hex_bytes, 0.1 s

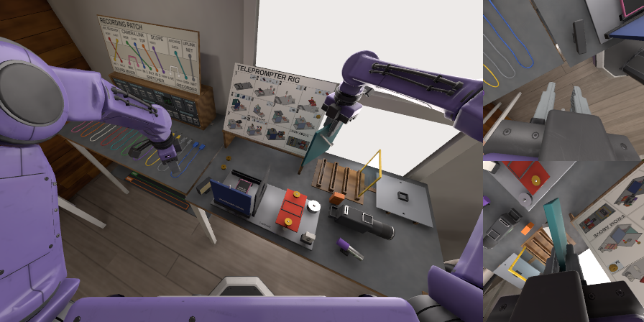R 306 420 468, 0 100 1, -57 -1 83, 12. L -249 526 394, -1 100 -1, 43 0 -90, 29. Base. Head 0 52. Camera 1529, 0 78 62, 100 0 0

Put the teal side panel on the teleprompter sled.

8D38647B67F87F68DBFFF800800800800800800B1B800800800800800
